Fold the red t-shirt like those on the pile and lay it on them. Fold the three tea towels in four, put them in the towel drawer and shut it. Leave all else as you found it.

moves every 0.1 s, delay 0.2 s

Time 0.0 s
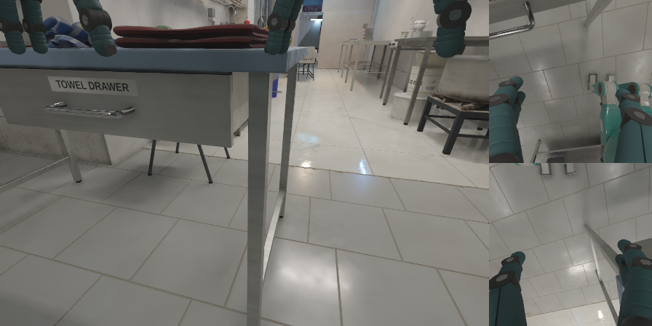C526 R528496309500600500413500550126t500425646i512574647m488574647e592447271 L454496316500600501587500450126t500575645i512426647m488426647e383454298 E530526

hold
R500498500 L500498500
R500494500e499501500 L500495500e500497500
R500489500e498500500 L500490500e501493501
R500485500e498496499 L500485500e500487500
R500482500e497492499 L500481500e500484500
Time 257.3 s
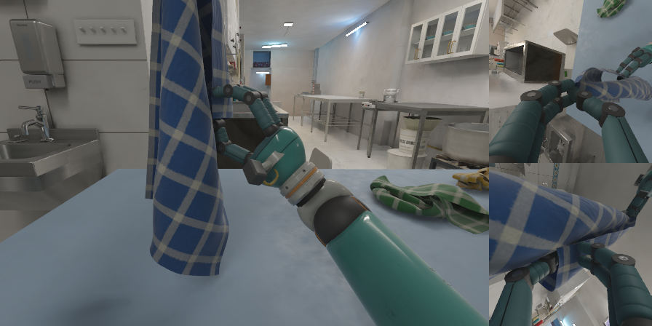C517 R493505337431439540552420470017t500482646i512517647m488517647e548543240 L481437334527565571511571430000t500505644i512498646m488501645e408439267 E500517

Rt500505500i500495500m500495500
Rt500505500i500495500m500495500
Rt500505500i500494500m500494500
Rt500505500i500494500m500494500
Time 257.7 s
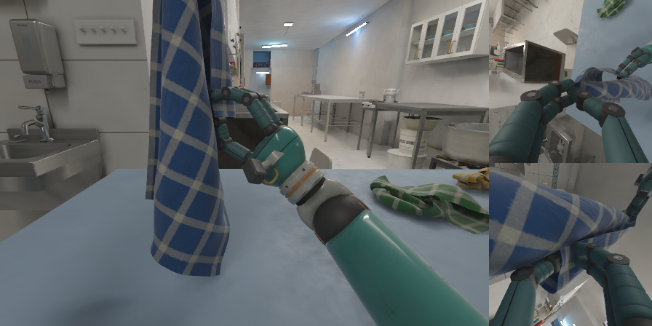C517 R493504337431439540552420470006t500488646i512511647m488511647e548543240 L481437334527565571511571430000t500505644i512498646m488501645e408439267 E500517

Rt500505500i500494500m500494500
Rt500506500i500494500m500494500
Rt500507497i500494497m500494497
Rt500518491i500485493m500485493
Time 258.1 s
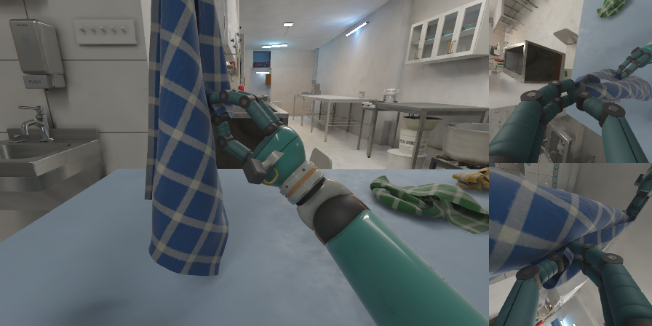C517 R493504337431439540552420470000t500493646i512506648m488506648e548543240 L481437334527565571511571430000t500505644i512498646m488501645e408439267 E500517

Rt500527484i500478488m500478488
Rt500528483i500477488m500477488
hold
Rt500525484i500481489
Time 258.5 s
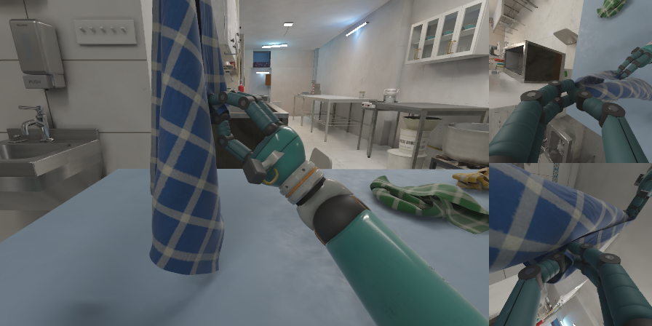C517 R493504337431439540552420470000t500496646i512502647m488504647e548543240 L481437334527565571511571430000t500505644i512498646m488501645e408439267 E500517

hold
hold
hold
hold
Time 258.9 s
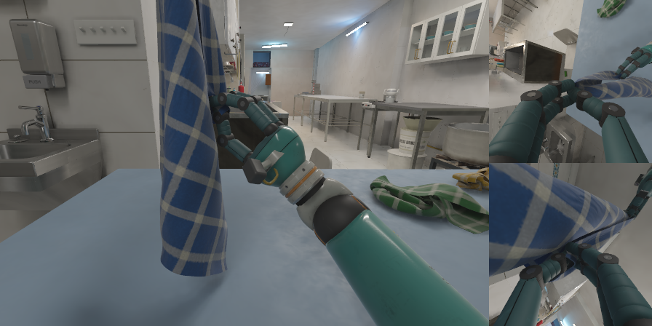C517 R493504337431439540552420470000t500497645i512501646m488504647e548543240 L481437334527565571511571430000t500505644i512498646m488501645e408439267 E500517

hold
hold
hold
hold
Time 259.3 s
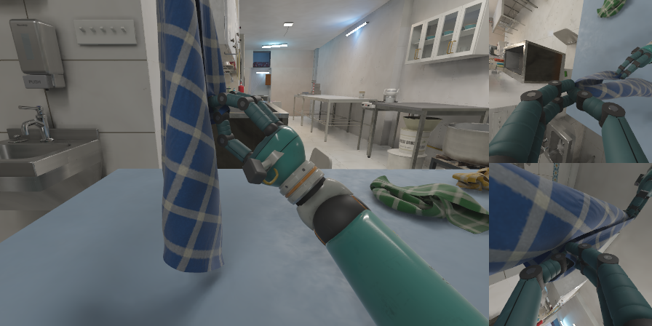C517 R493504337431439540552420470000t500497645i512501646m488504647e548543240 L481437334527565571511571430000t500505644i512498646m488501645e408439267 E500517

hold
hold
hold
hold
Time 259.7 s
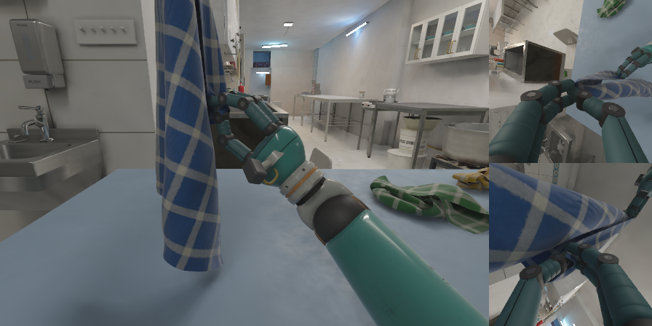C517 R493504337431439540552420470000t500497645i512501646m488504647e548543240 L481437334527565571511571430000t500505644i512498646m488501645e408439267 E500517

hold
hold
hold
hold
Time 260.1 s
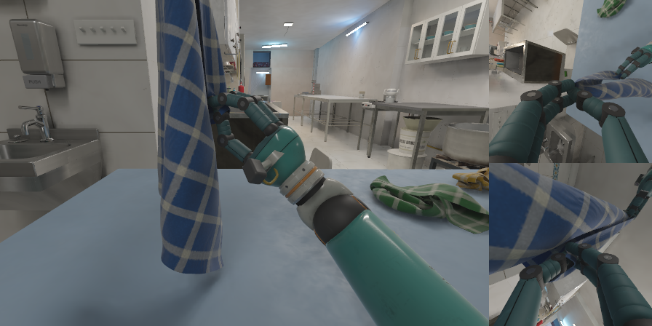C517 R493504337431439540552420470000t500497645i512501646m488504647e548543240 L481437334527565571511571430000t500505644i512498646m488501645e408439267 E500517

hold
hold
hold
hold
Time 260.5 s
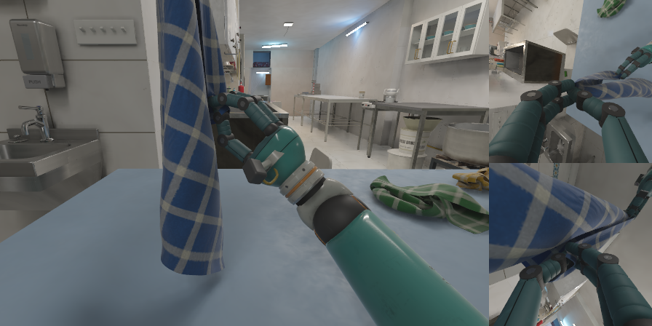C517 R493504337431439540552420470000t500497645i512501646m488504647e548543240 L481437334527565571511571430000t500505644i512498646m488501645e408439267 E500517

hold
hold
hold
hold
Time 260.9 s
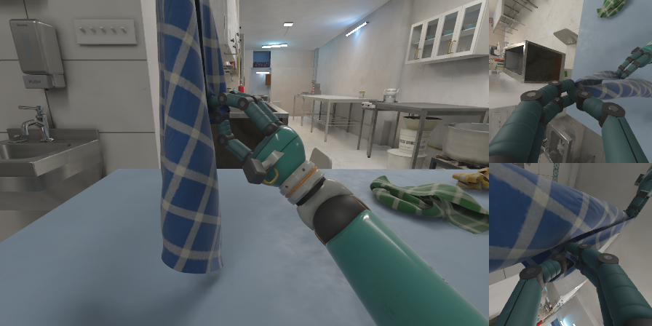C517 R493504337431439540552420470000t500497645i512501646m488504647e548543240 L481437334527565571511571430000t500505644i512498646m488501645e408439267 E500517

hold
hold
hold
hold
hold
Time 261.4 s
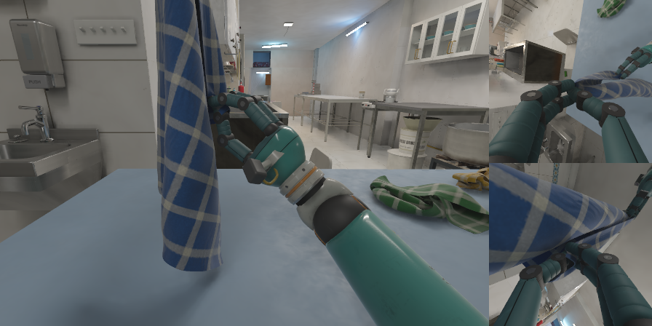C517 R493504337431439540552420470000t500497645i512501646m488504647e548543240 L481437334527565571511571430000t500505644i512498646m488501645e408439267 E500517

hold
hold
hold
hold
